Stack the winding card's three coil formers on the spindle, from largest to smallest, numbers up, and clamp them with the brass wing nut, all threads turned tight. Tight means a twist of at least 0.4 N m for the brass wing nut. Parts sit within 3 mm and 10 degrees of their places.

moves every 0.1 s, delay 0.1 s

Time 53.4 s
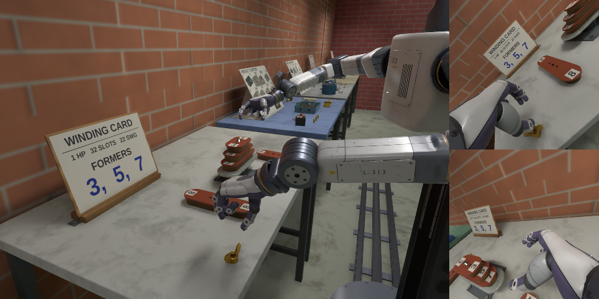C518 R527569556468557424408500539083t515498624i523595626m506596625r490540566l479540559e637522619 L503591395481598508579520442039t515480625i523426625m507426625r490460566l479461560e606533349

L497522484495501488500
L498518493497501491500
L499512498499500494500
L500506500
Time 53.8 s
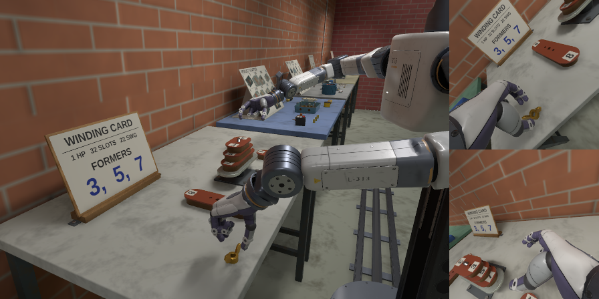C518 R527569556468557424408500539083t515498624i523595626m506596625r490540566l479540559e637522619 L503599387498600500580501441039t515480625i523426625m507426625r490460566l479461560e600535353

hold
hold
hold
hold
L499506499
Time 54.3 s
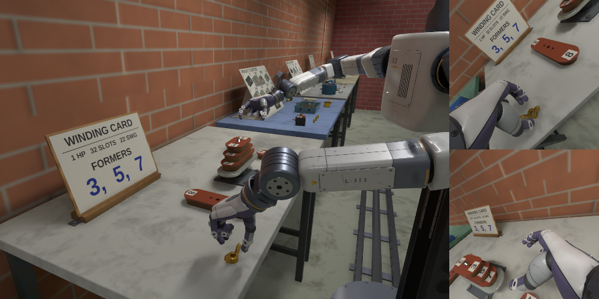C518 R527569556468557424408500539083t515498624i523595626m506596625r490540566l479540559e637522619 L503600387500600500581500441039t515480625i523426625m507426625r490460566l479461560e599536354

L499512499
L500518499
L500518500
L500514499
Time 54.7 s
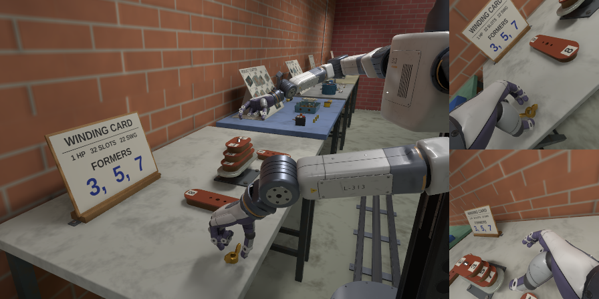C518 R527569556468557424408500539083t515498624i523595626m506596625r490540566l479540559e637522619 L503605387500600500581500441039t515480625i523426625m507426625r490460566l479461560e599537355

L500510500
hold
hold
hold
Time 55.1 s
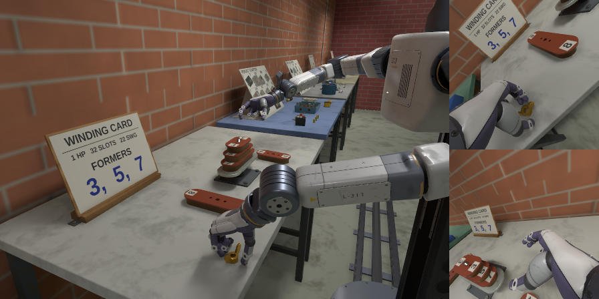C518 R527569556468557424408500539083t515498624i523595626m506596625r490540566l479540559e637522619 L503608387500600500581500441039t515480625i523426625m507426625r490460566l479461560e599539356

Lt500494500i500504500m500505500
hold
Lt500494500i500504500m500505500
Lt500495500i500504500m500505500
Lt500495500i500504500m500505500
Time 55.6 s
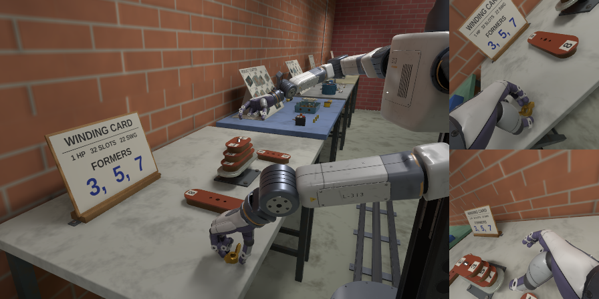C518 R527569556468557424408500539083t515498624i523595626m506596625r490540566l479540559e637522619 L503608387500600500581500441030t515475625i523430625m507431625r490460566l479461560e599539356

Lt500495500i500504500m500505500
Lt500495500i500504500m500505500
Lt500500499i500504500m500502500
Li500504500m500500499
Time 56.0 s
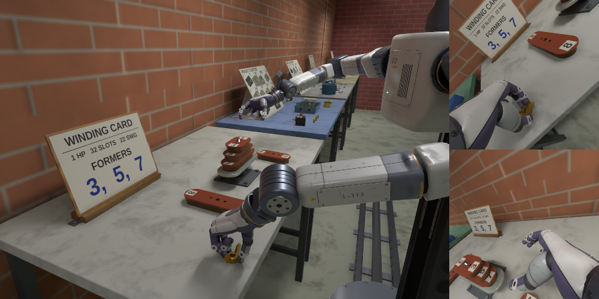C518 R527569556468557424408500539083t515498624i523595626m506596625r490540566l479540559e637522619 L503608387500600500581500441021t515471625i523434625m507435625r490460566l479461560e599539356

Lt500500499i500504500m500500499
Li500504500
Lt499500500i500504500
Lt500497500i500501500m500501500
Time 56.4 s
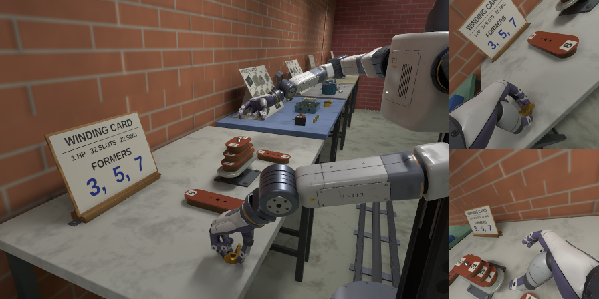C518 R527569556468557424408500539083t515498624i523595626m506596625r490540566l479540559e637522619 L503608387500600500581500441020t515472624i523439625m507436625r490460566l479461560e599539356

Lt501492498i500502499m499503499r500499498l500500498
Lt501491498r500500497
Lm500503499l501500497
Lt501492498i499504499m500504499r500500497
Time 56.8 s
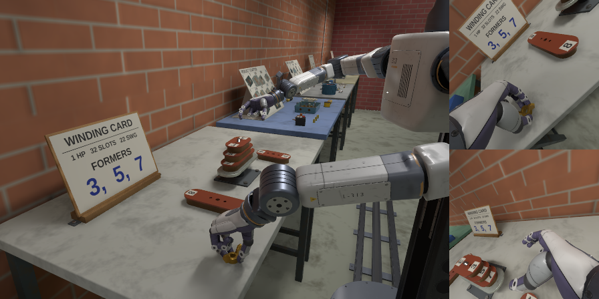C518 R527569556468557424408500539083t515498624i523595626m506596625r490540566l479540559e637522619 L503608387500600500581500441017t515470624i524439625m506436625r490459565l479461558e599539356

Lt501490497i499505498m500505498r500500497l501500498
Lr500500497l500500498
Lt501489497i499506498m500506498r500500497l500500498
Ll500500498
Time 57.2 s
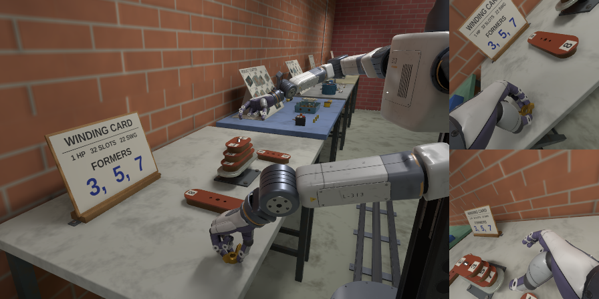C518 R527569556468557424408500539083t515498624i523595626m506596625r490540566l479540559e637522619 L503608387500600500581500441016t515469624i524440625m506437625r490460561l479460555e599539356

L500499500r500499497l500499498
L500494500
L500488501i499505499r500499498l500499498
L500479504500499500500
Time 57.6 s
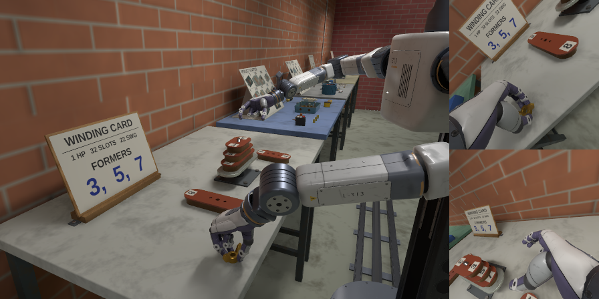C518 R527569556468557424408500539083t515498624i523595626m506596625r490540566l479540559e637522619 L503607387500600500581500441016t515469624i524440625m506437625r490459558l479460553e599539356

L501474511500498499500
L502473525500496499500r499499499l500499499
L502475541500494500500e496488499
L503477553500493500500i499506498e491490503
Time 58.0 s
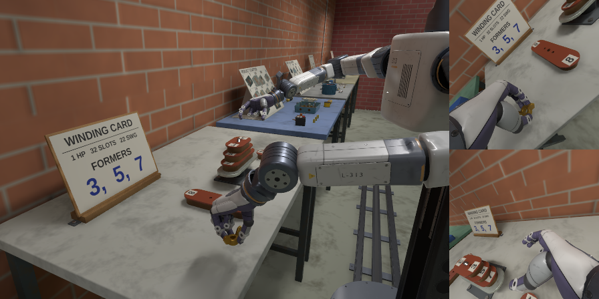C518 R527569556468557424408500539083t515498624i523595626m506596625r490540566l479540559e637522619 L503598393500600500583500444016t515469624i524440625m506437625r490459557l478459552e599536354

L503477558500493500500t501487497m500507498r500499499e487493507
L504478559500492500500t502485496i499507497m499508497e484496510
L504478559500492500500t502484495i499508497r500499499
L504477559500492500500
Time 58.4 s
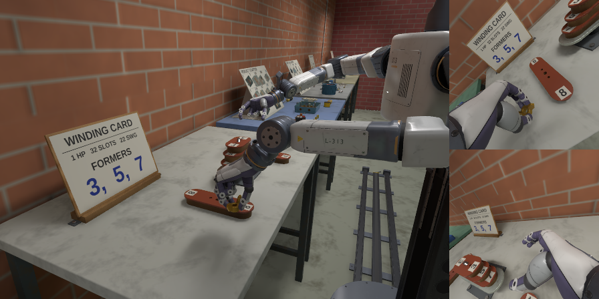C518 R527569556468557424408500539083t515498624i523595626m506596625r490540566l479540559e637522619 L505589414500600499588500452016t515469624i524440625m506437625r490458556l478458551e595533356

L504477559501493499500
L503477559501492500500
L503478558500492500500
L504477559500492500500
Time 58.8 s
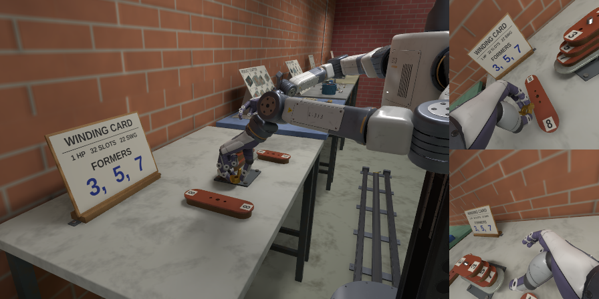C518 R527569556468557424408500539083t515498624i523595626m506596625r490540566l479540559e637522619 L506581436500600500592500461015t515469624i524440625m506437625r490457556l478458551e586533364

L504477559500493500500e469496537
L504477559500493500500e469493540
L504477559500493500500
L504478560500492500500
